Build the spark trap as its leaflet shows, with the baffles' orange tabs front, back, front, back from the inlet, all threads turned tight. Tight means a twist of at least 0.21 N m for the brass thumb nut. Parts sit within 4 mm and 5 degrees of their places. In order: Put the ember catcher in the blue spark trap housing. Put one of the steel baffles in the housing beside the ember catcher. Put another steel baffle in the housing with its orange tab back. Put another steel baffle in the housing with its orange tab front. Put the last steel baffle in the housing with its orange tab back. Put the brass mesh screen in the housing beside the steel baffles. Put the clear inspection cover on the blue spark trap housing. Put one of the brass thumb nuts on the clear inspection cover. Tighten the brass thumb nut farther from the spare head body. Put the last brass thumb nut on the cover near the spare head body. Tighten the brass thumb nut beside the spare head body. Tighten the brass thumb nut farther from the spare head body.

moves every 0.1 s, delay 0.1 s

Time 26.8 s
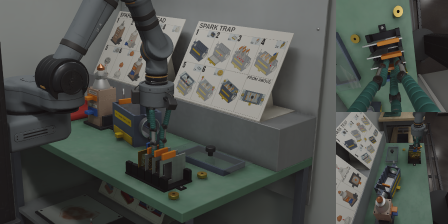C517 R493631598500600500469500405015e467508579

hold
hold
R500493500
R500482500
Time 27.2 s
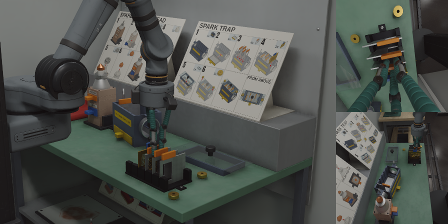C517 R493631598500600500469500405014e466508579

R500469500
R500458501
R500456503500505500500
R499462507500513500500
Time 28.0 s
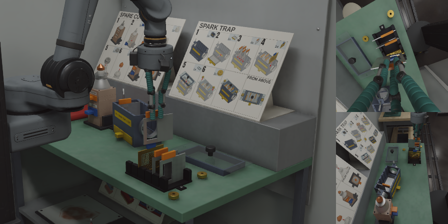C517 R492603605501600500443501418014e452498572

R493482529501529500500
R493484533501534500500
R492487537502538499500
R491489540502541499500e503503517
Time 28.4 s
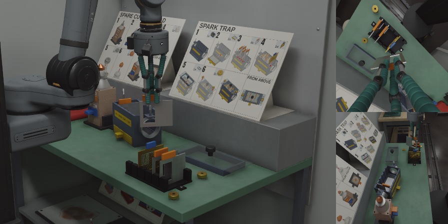C517 R489595617502600500412502453014e452498577

R490492540502543499500
R491494539503544499500
R491496540504545499500
R491497541504546500500
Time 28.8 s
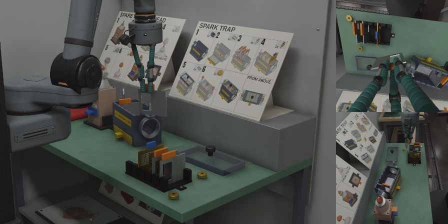C517 R485592635504600501401504515014e454499587

R491497540504546500500
R491497539504545499500
R491498539504545499500
R491498541504544500500
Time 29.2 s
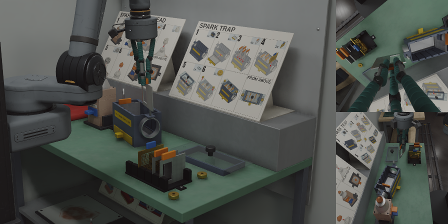C517 R481591652506600503433502574014e454501600

R490498542504544500500
R490498542504543500500e500510531
R490499544504542499500
R490501544505540500500
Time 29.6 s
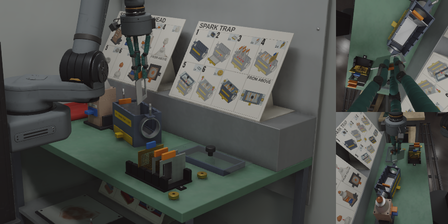C517 R477590670507600503492497600014e455505615

R490503547505538500500
R489505548504535500500
R489509545503527499500
R491513538503515499500
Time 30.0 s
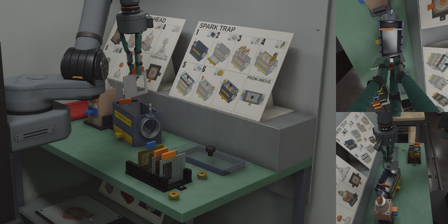C517 R473592691509600504545493589014e453512633

R494516527502507500500
R497516515
R499513507
R500506502
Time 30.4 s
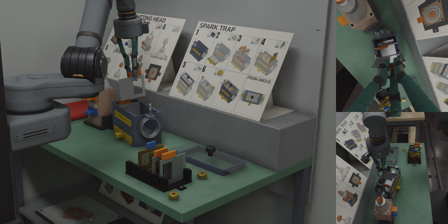C517 R470599701509599504553491584014e453516641

hold
R500499499
hold
R500500499
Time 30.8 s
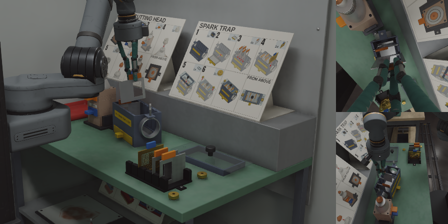C517 R470600701509599505553491584014e453517640

R500502498
R500503498
R500504499
R500505499
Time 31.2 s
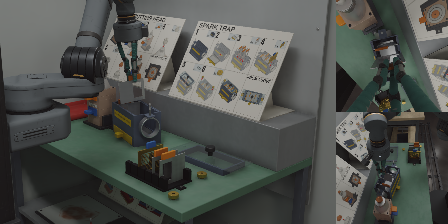C517 R470601701509599505553491584014e453517640

R499506499
R498505499
R497505499
R498506499
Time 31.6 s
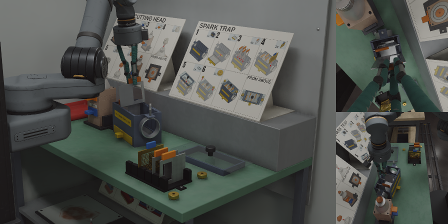C517 R469604700509599505553491584014e453517640

R500506500499500501500
R502508501498500503500
R503511502497500505500
R504515502497500505500
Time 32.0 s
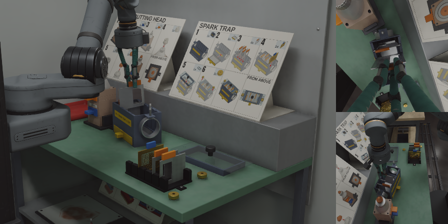C517 R470608701505600502553495584014e455520643

R503519502498500504500
R502521501499500503500
R502522500
R502522500
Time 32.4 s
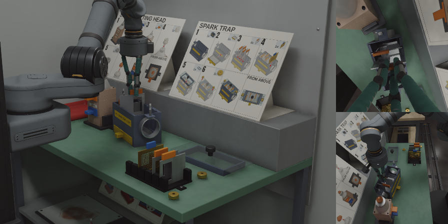C517 R471617701500600500553500585014e457525647

R500519500500500500500e502512503
R500513500
R500509500
R500506500
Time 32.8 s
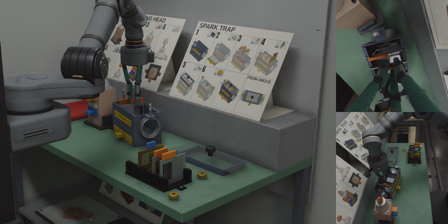C517 R472624701500600500553500584014e458529648

hold
hold
hold
R500500500500500500511
hold
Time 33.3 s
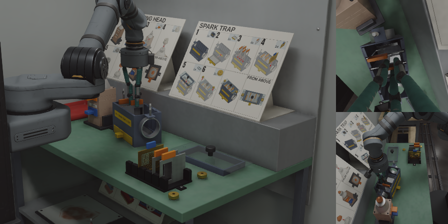C517 R472624701500600500553500585014e458529648

hold
hold
R500494500
R500483500
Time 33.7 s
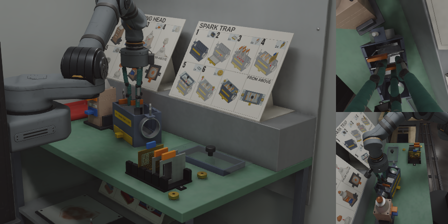C517 R472624701500600500553500584025e458529648

R500473498
R501468496
R502470491
R504475484499499500500
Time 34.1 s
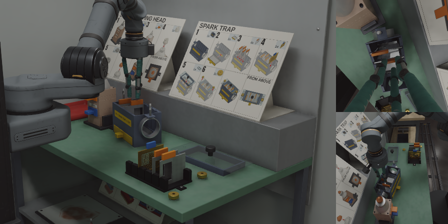C517 R472612700501600500554499584025e457522644

R507481474
R509487464500498500500
R511494454500497501500
R513500445499496501500
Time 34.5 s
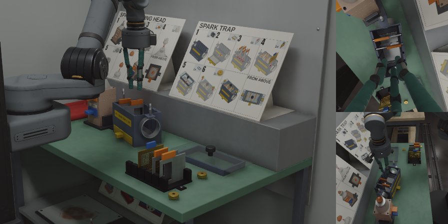C517 R475605688501600501551499586025e459514630

R514505440499496501500
R515507439499496500500
R515508439499495500500
R514508439499495501500
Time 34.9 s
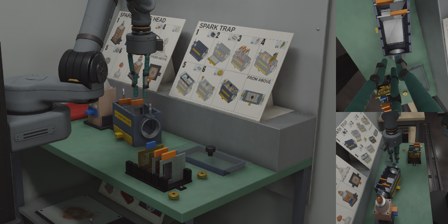C517 R481607662501600500546499589025e460508610

R514508439500495501500
R515508440500495501500e501494458
R515508439499495501500e500497459
R515508438499495500500
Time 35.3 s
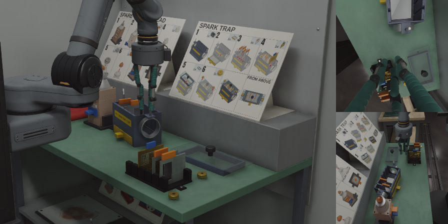C517 R487611635500600501539499592025e460505591

R515509439499496500500
R515510440499496500500
R514511443499497500500
R512511450
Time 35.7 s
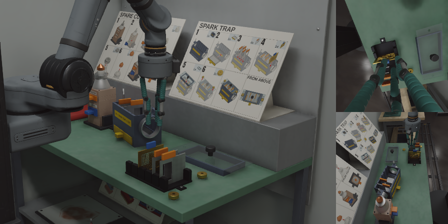C517 R494615609500600501532499595025e460504577

R509511462
R506512476500499500500
R503509488
R501504496499500500500
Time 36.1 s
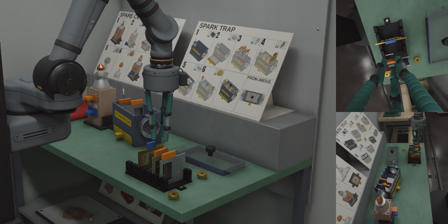C517 R497620594500600501531499595025e462505572

hold
hold
hold
hold
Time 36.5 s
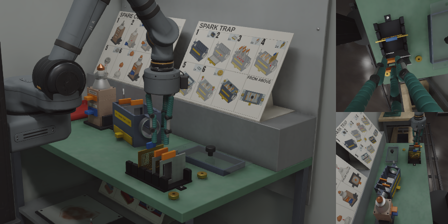C517 R497621594500600500531500595025e462505572

R500510500
R501521500500501500500
R501525500
R500522500
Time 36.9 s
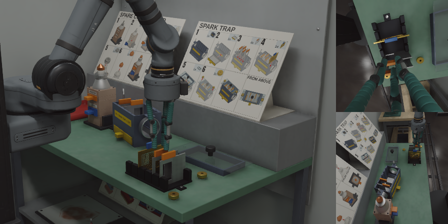C517 R497628594500600500532500595025e467508575

R499513499
hold
hold
hold
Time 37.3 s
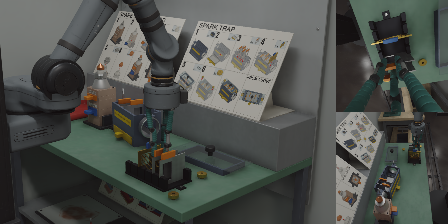C517 R497631594500600500532500595025e468509576

R500500500500500500475
hold
R500500500
hold
hold
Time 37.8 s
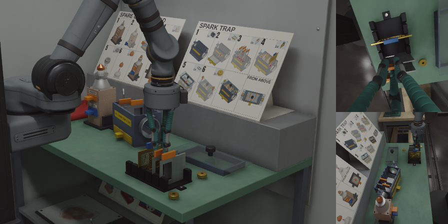C517 R497631594500600500532500595015e468509576

hold
hold
hold
R500498500
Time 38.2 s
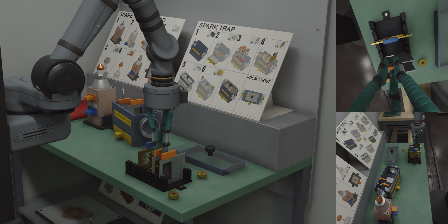C517 R497631594500600500532500595014e468509576

R500488500
R500475500
R500462501
R500454503
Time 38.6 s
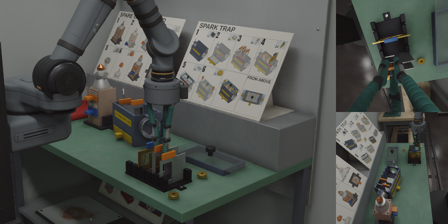C517 R497624594500600500532500595014e463505572

R498455508500501500500
R496461514500502500500
R494466521500502500500
R492470529500502499500
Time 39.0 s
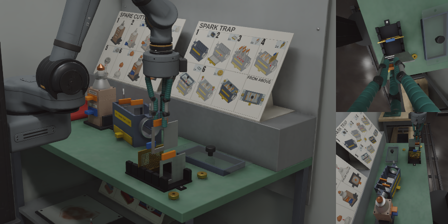C517 R496605598501600501534499594014e454500569

R489475537500503499500
R486479545501504499500
R484483553501504499500
R483487559501504499500
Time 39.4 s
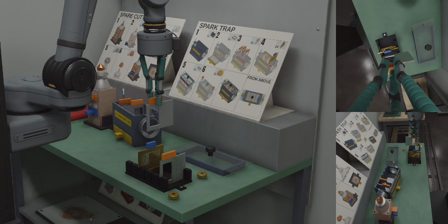C517 R491595615503600501538498592014e452499576

R481492562502505498500
R481496562502505498500e504507535
R481497562502505498500
R481497563502505498500
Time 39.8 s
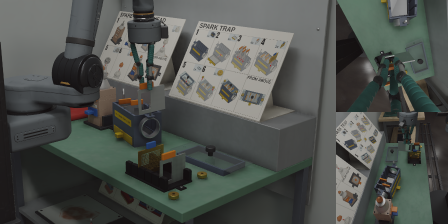C517 R483592642505600502545496589014e454501593

R481499564503505498500
R481501564502504498500
R482504561502503498500
R482507558502503499500
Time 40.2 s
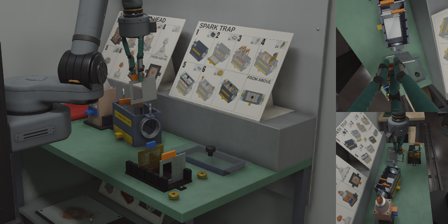C517 R475592670507600503551494586014e454506615

R485512548502502499500
R489516537
R494517522
R498515510
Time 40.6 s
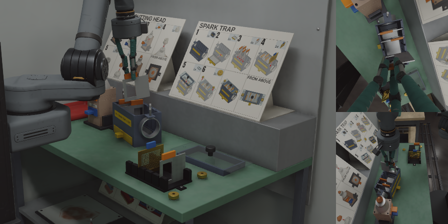C517 R469598689509600504553492584014e452512630

R501509503
hold
hold
hold
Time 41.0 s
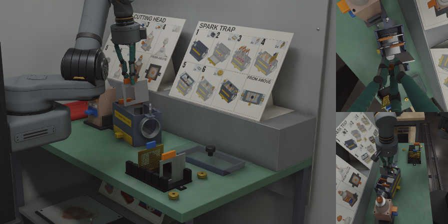C517 R469601691509600505553491584014e452513631

R500501500500501499500
R500502501
R500503501
R500504501
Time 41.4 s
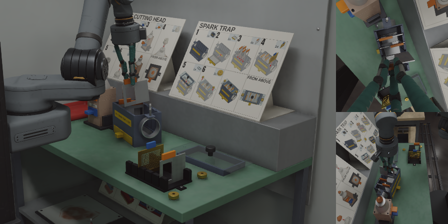C517 R469602691510599505554491584014e452513631

R499505499
R498506499
R498506498
R498505499499500500500e500505501
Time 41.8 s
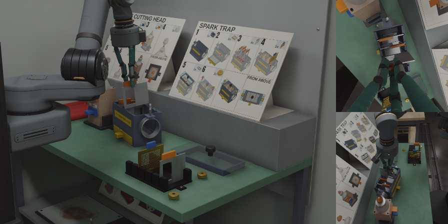C517 R468604691509599505554491584014e452514631

R499505500499500501500
R501506500499500502500
R503509501499500504500
R504511502498500505500
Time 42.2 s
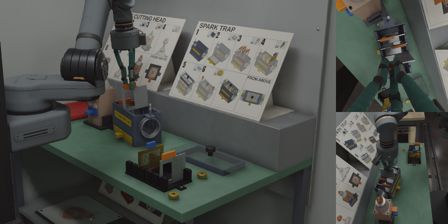C517 R468607691508600503554493584014e454516633

R504516502497500505500
R503520502497500504500
R502522501
R501522500
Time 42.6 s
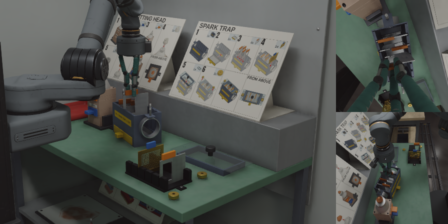C517 R470615692500600499554501584014e457521638

R500519500
R500516500
R500512500
R500508500
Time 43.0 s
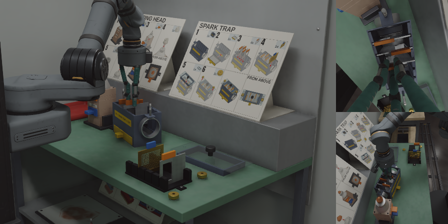C517 R470623692500600499554500584014e457525640

hold
hold
hold
R500500500500500500511
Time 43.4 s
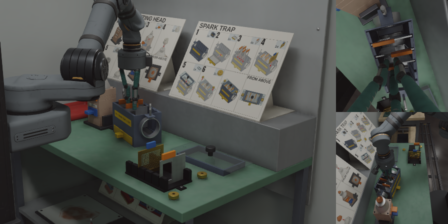C517 R470624692501600499554500584014e458525640

hold
hold
hold
R500499500
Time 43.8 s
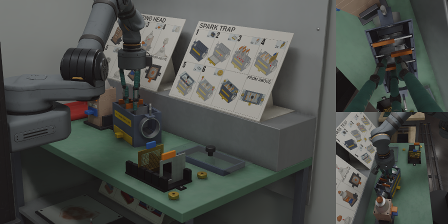C517 R470624692501600499554500584025e458525640

R500489500
R500478499
R501470498
R502468495
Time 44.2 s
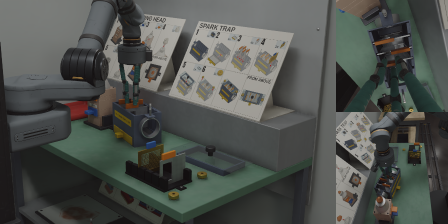C517 R470616691501600500554500584025e457521638

R504472489
R506478481
R509485471499498501500
R512490461499497501500
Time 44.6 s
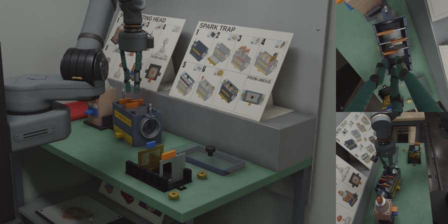C517 R473606683500600500553500585025e457514629

R516497451500497500500
R518502444500496500500
R519506441499495501500
R519508441499495501500e505494457
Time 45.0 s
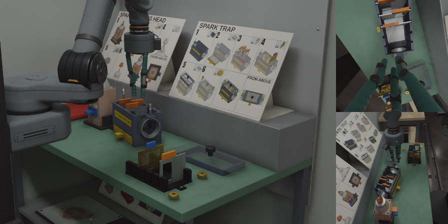C517 R480606660500600500548500588025e459508611

R519509441500495500500
R518508440500495500500
R519507440499495501500
R519508442499495501500
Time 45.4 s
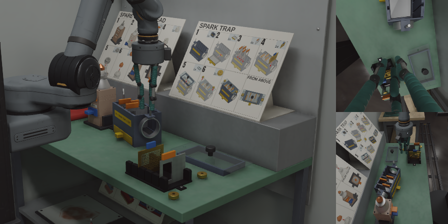C517 R488610634500600500541500591025e460505592

R520509442500495500500
R519509440500495500500
R519509440499496500500
R519510442499496500500
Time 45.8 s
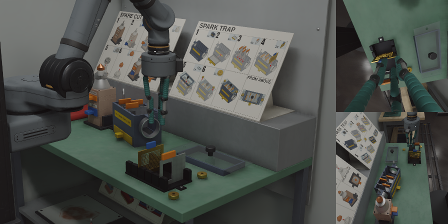C517 R496614608500600501534499594025e461504578

R517511449
R514511458
R509511471
R505510483
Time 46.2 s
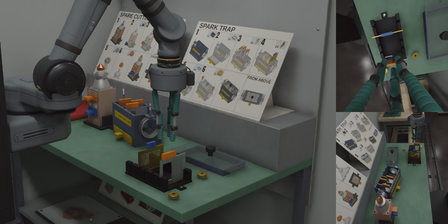C517 R502619590500600501532500595025e464505569

R503506493
hold
hold
R500500501500499500500
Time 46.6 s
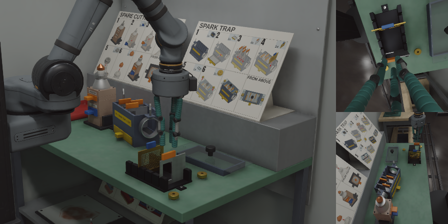C517 R503621588500600500532500595025e465506569

hold
hold
R499511500
R498521500500499500500
